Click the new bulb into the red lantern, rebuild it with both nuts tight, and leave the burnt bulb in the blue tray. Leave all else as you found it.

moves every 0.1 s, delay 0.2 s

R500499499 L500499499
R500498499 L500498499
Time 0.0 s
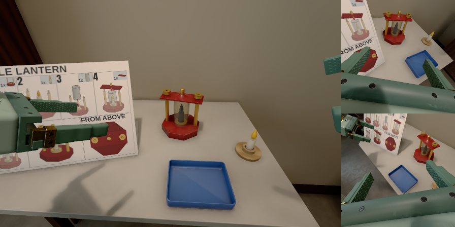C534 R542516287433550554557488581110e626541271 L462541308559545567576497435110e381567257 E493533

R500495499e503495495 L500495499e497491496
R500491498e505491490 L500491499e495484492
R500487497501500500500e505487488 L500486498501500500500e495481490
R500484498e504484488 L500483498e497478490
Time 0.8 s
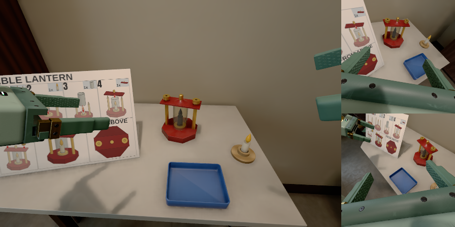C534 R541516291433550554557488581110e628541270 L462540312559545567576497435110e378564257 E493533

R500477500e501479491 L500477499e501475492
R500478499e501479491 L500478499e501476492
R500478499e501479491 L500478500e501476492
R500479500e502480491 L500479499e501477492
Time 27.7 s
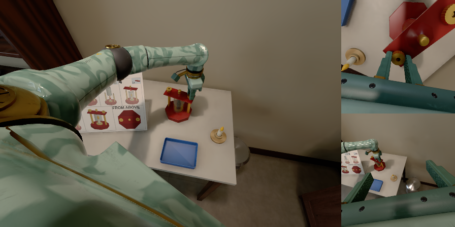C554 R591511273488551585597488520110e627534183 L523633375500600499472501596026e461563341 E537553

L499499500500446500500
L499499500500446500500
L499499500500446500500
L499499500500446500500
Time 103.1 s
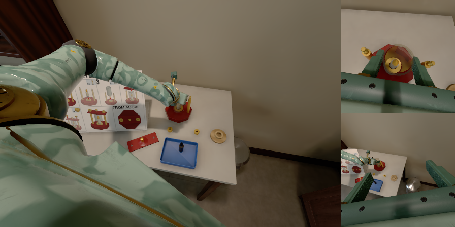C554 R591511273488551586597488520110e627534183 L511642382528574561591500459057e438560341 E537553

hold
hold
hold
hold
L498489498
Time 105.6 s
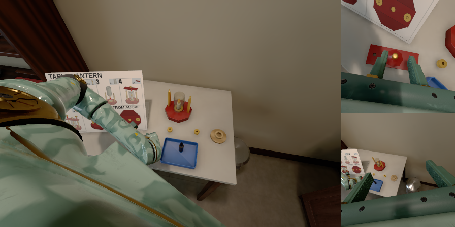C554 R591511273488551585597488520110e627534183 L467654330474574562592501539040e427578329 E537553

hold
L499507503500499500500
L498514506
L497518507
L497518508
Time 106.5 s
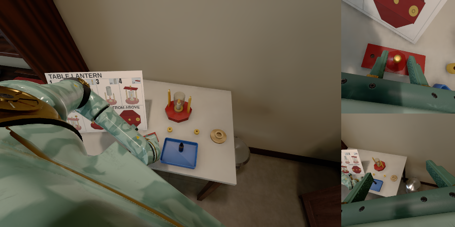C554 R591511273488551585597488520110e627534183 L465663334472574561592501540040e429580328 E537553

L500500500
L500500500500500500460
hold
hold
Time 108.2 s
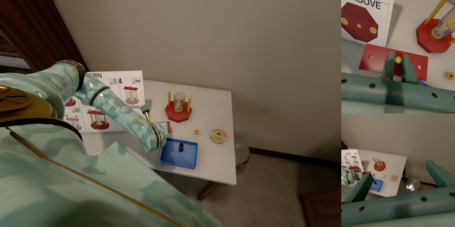C554 R591511273488551586597488520110e627534183 L482641341492574566599501511015e429570334 E537553

L531473531500519499500
L529477536501519500500
L525482539501518500500
L522487539500516499500e495479504
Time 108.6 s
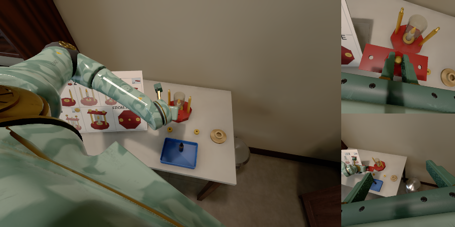C554 R591511273488551586597488520110e627534183 L496628353511575566598500483015e428560339 E537553

L516491533500513499500
L510494523500509499500
L505497512
L501499503500501500500
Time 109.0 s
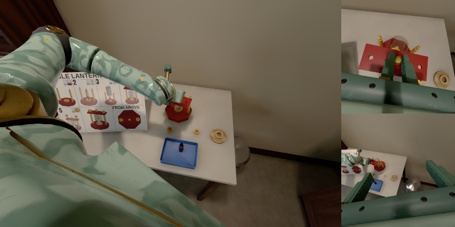C554 R591511273488551585597488520110e627534183 L505623368526574562592500461015e426551340 E537553

L499500500
hold
L500500501
L503501508
L507502516
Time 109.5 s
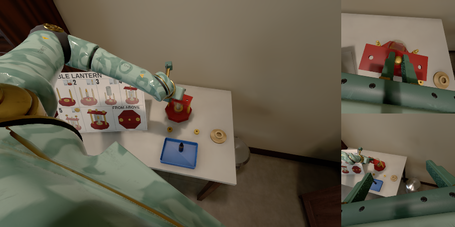C554 R591511273488551585597488520110e627534183 L506623370528574561591500459015e426550340 E537553

L509503520
L509504521
L507505516
L504507510
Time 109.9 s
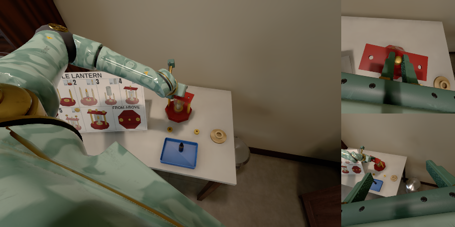C554 R591511273488551585597488520110e627534183 L508624377527575561591500459015e429550341 E537553

L502509504
L500509500
L499505499
hold
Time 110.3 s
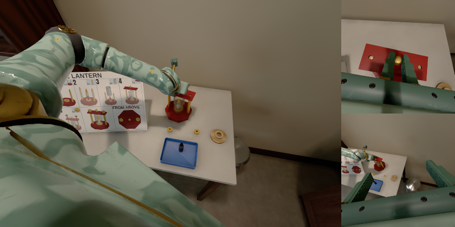C554 R591511273488551585597488520110e627534183 L511628382527574561591500459015e433552342 E537553

hold
hold
L500502500
L501505500
L501505500500499500500
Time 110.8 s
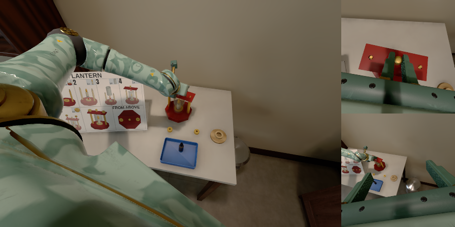C554 R591511273488551585597488520110e627534183 L511629382527574561591500459015e433553342 E537553

L500504500
hold
hold
hold
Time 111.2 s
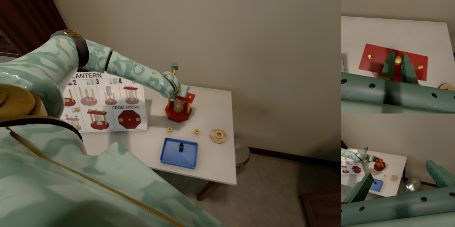C554 R591511273488551585597488520110e627534183 L511632382527575561592500460015e434554342 E537553

L500500500500500500525
hold
hold
hold
hold
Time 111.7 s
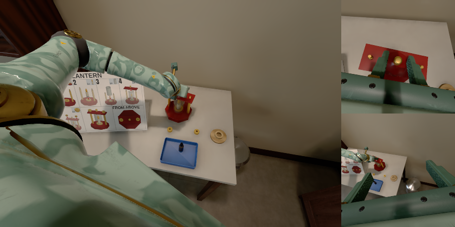C554 R591511273488551586597488520110e627534183 L511632382527574561592500460040e435554342 E537553

hold
L498489497
L499479492499499499504
L507478483492491495500
L515483474484481490500
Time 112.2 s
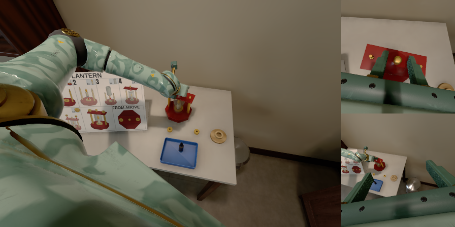C554 R591511273488551585597488520110e627534183 L510629381527574561592499460040e434553342 E537553

L522494468478472487500e522498505
L525508465475466487500e532503505
L524521466474462489500
L520531469475460490500
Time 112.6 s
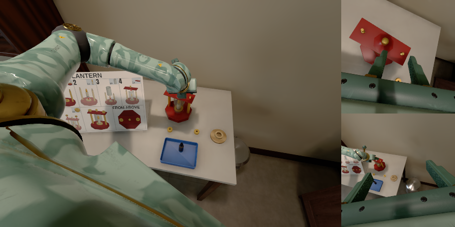C554 R591511273488551585597488520110e627534183 L518624369522585548597478495044e437551343 E537553

L517538472476459493500
L516542474477459496500
L515545475479458498500
L513546477481459501500
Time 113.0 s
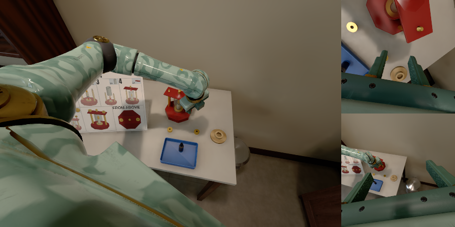C554 R591511273488551585597488520110e627534183 L527639356510597524576477560044e452558343 E537553

L510537481485466503500
L507526486490476503500
L503513493496487501500
L501503498499496500500
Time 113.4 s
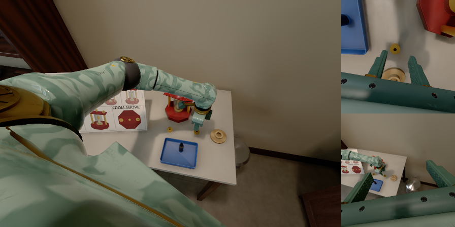C554 R591511273488551585597488520110e627534183 L532657347500600501531499595044e467570337 E537553

L500499500
hold
L500501500
L500506500
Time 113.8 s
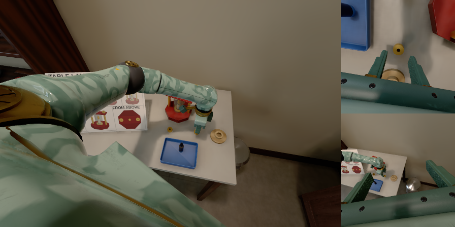C554 R591511273488551585597488520110e627534183 L533659346500600498524502597044e470572336 E537553

L499513500
L499517501
L500518500
L500517500
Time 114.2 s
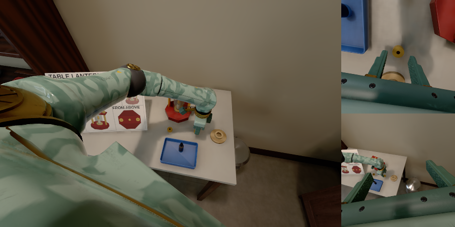C554 R591511273488551585597488520110e627534183 L532663346500600498524502597044e470573334 E537553

L499514500
L500507500
hold
L500500500
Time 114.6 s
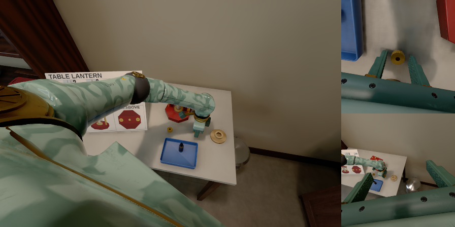C554 R591511273488551585597488520110e627534183 L533670346500600498524502597044e473578331 E537553

L500500500500500500460
L500500499500500500460
L500499499500500500460
L499499500500500500490
L499499500500500500490e501497502
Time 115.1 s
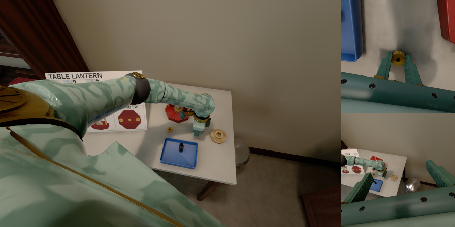C554 R591511273488551585597488520110e627534183 L533670346500600498524502597026e473578331 E537553

L500500500500500500490
hold
hold
hold
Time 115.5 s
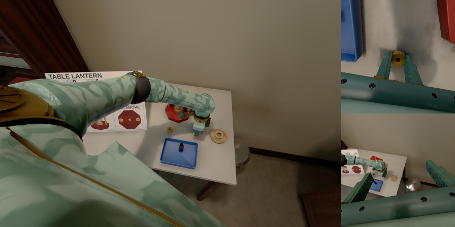C554 R591511273488551585597488520110e627534183 L533670347500600498524502597026e474577331 E537553

hold
L500487500
L500474500500498500500
L499463500500495500500
L499455499500492500500
L499449500500489500500
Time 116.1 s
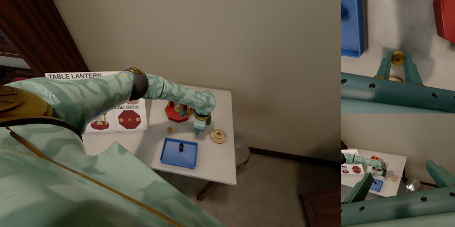C554 R591511273488551586597488520110e627534183 L533665347500600499523501597026e471574334 E537553

L498447502499486501500e489468515
L494447507499475501500
L488451512499463501500
L484461517499455500500
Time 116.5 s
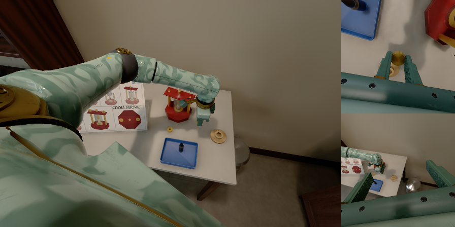C554 R591511273488550586597488520110e627534183 L532643347500600499507501600026e465563341 E537553

L481471521499450501500
L479480523500447501500
L479488523500447501500
L479493524500447500500
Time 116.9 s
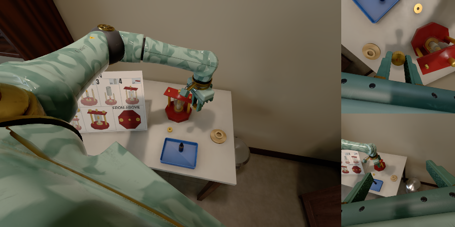C554 R591511273488550586597488520110e627534183 L526626354500600498444501583026e457551345 E537553

L478495524500447500500
L477498524500447501500e488490501
L478499525500447501500e491490501
L478499525501447500500
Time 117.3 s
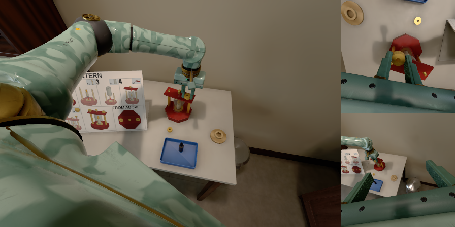C554 R591511273488551586597488520110e627534183 L516623364500600498401500516026e450546346 E537553

L478499524501447500500
L477499524500446501500
L478499524500447501500
L480499522501452500500
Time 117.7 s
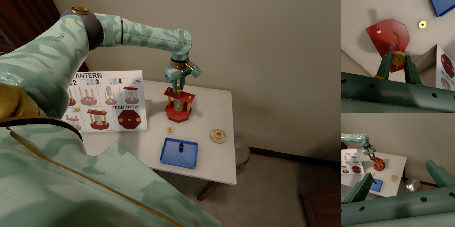C554 R591511273488551585597488520110e627534183 L507622375500600498421499439026e446543346 E537553

L483499518501460500500
L490499510501477500500
hold
L500500500500499500500
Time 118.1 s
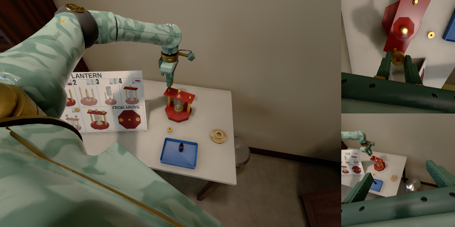C554 R591511273488551585597488520110e627534183 L498622385500600498481498402026e444542345 E537553

hold
hold
L500510500
L500520500
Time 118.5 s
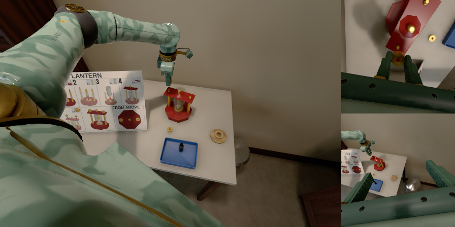C554 R591511273488551585597488520110e627534183 L497622386500600499488499401026e443542345 E537553

L500522500
L501519501
L500515500
L500510499
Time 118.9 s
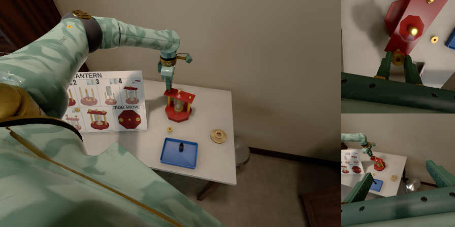C554 R591511273488551585597488520110e627534183 L497629386500600498488498401026e445545345 E537553

L500505500
hold
hold
hold
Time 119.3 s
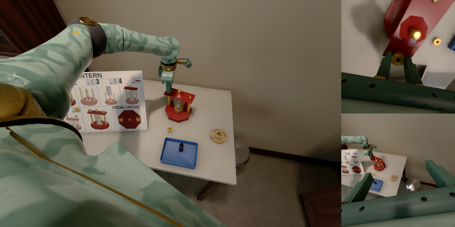C554 R591511273488551586597488520110e627534183 L497634386500600498488499401025e447548345 E537553

L500501500500523500500e501500500
L500501500500545500500
L500501500500553500500
L500501500500553500500
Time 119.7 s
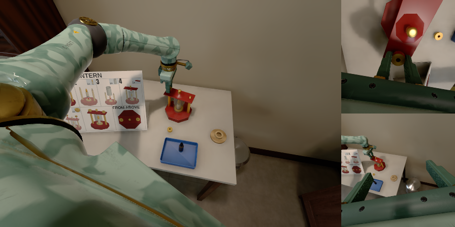C554 R591511273488551586597488520110e627534183 L497634386500600498465498406025e447548345 E537553

L500501500500553500500
L500501500500554499500
L500501500499555499500e500503499
L500501500500554500500
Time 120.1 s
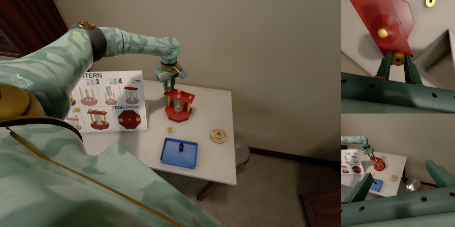C554 R591511273488551586597488520110e627534183 L497634386500600499408499460025e446551345 E537553

L500501500500554500500
L500501500500554500500
L500501500500553500500
L500501500499550499510
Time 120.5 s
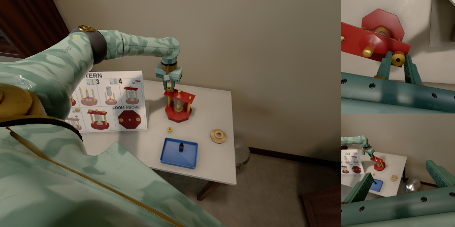C554 R591511273488551586597488520110e627534183 L498634386500600499408500540025e446553344 E537553

L499501500499531500508
L500500500500508500500
L500499499501479500500
L500499499501457500500e500493502
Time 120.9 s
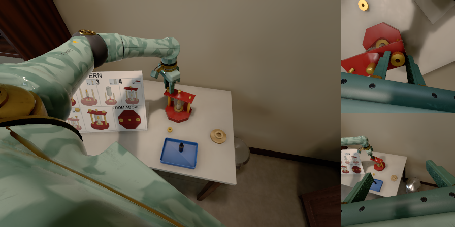C554 R591511273488551585597488520110e627534182 L497635386499600498445501583033e446555344 E537553

L500499500500448500500
L500499500500447500500
L500499500500447501500
L499499500500447501500
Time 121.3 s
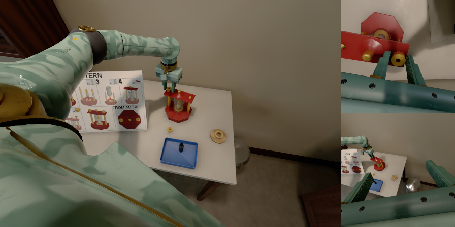C554 R591511273488551585597488520110e627534183 L498634386500600498406500534033e446553344 E537553

L500499500500447500500
L500499500500446500500e501493501
L500499500500447500500
L500499500501447501500
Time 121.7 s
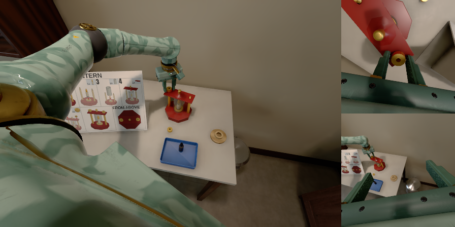C554 R591511273488551585597488520110e627534183 L498634386500600498411499455033e446552344 E537553

L500499499501447501500
L499499499500451500500
L499500500500470500500
L500500500500490500500
